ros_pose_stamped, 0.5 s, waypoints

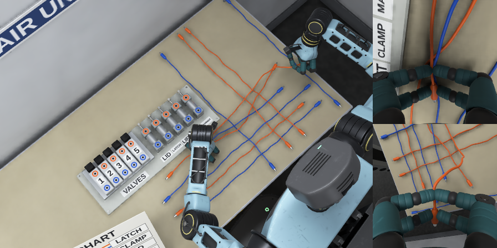R 353 -427 189, -3 31 -95, 89 -43 -17, 0, tips 19 -5 107, 19 5 107, -19 10 107, -19 -10 108. L 450 -25 -6, 0 -2 -100, -99 -12 0, 0, tips 19 4 108, 19 -11 107, -19 -12 107, -19 10 108. Base. Camera 133 336 1703, 24 -22 -94, -77 -64 -4
right_pose: {position: {x: 0.3530, y: -0.4270, z: 0.1892}, orientation: {x: -0.843, y: -0.514, z: -0.067, w: 0.142}}
right_gripper: {position: 0.0000}
right_thumb: {thumb_x: 0.0186, thumb_y: -0.0049, thumb_z: 0.1066}
right_index: {index_x: 0.0186, index_y: 0.0050, index_z: 0.1073}
right_middle: {middle_x: -0.0186, middle_y: 0.0096, middle_z: 0.1069}
right_ring: {ring_x: -0.0186, ring_y: -0.0101, ring_z: 0.1081}
left_pose: {position: {x: 0.4500, y: -0.0251, z: -0.0060}, orientation: {x: 0.749, y: -0.662, z: 0.005, w: 0.005}}
left_gripper: {position: 0.0000}
left_thumb: {thumb_x: 0.0186, thumb_y: 0.0042, thumb_z: 0.1083}
left_index: {index_x: 0.0186, index_y: -0.0111, index_z: 0.1071}
left_middle: {middle_x: -0.0186, middle_y: -0.0119, middle_z: 0.1072}
left_ring: {ring_x: -0.0186, ring_y: 0.0096, ring_z: 0.1081}
base: {forward: 0.0000, left: 0.0000, turn_left: 0.000}

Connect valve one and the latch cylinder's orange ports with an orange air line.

right_pose: {position: {x: 0.3526, y: -0.4267, z: 0.1894}, orientation: {x: -0.843, y: -0.514, z: -0.068, w: 0.142}}
right_thumb: {thumb_x: 0.0186, thumb_y: 0.0057, thumb_z: 0.0975}
right_index: {index_x: 0.0186, index_y: -0.0112, index_z: 0.0910}
right_middle: {middle_x: -0.0186, middle_y: -0.0069, middle_z: 0.0922}
right_ring: {ring_x: -0.0186, ring_y: 0.0076, ring_z: 0.0911}
left_pose: {position: {x: 0.4497, y: -0.0256, z: 0.0081}, orientation: {x: 0.749, y: -0.662, z: 0.006, w: 0.006}}
left_thumb: {thumb_x: 0.0186, thumb_y: -0.0011, thumb_z: 0.1040}
left_index: {index_x: 0.0186, index_y: -0.0026, index_z: 0.1019}
left_middle: {middle_x: -0.0186, middle_y: -0.0031, middle_z: 0.1019}
left_ring: {ring_x: -0.0186, ring_y: 0.0006, ring_z: 0.1020}
base: {forward: -0.0001, left: 0.0001, turn_left: 0.000}
